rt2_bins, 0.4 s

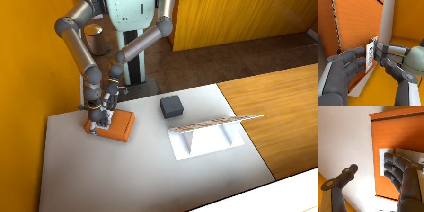R 745 -350 885, 26 -15 -95, -82 49 -30, 58, tips 0 -39 144, 23 37 146, 0 37 146, -23 37 147. L 644 -288 899, 73 -43 -53, 45 -27 85, 33, tips 0 33 145, 23 -23 147, 0 -18 146, -23 -23 147. Base. Camera 1231 -203 1713, -53 20 -82, 31 95 4

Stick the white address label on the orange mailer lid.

0 128 128 128 128 128 128 117 128 128 128 128 128 128 128 129 128 128 128 128 128 128 128 128 128 128 177 128 128 128 128 128 128 128 120 126 128 128 128 128 128 128
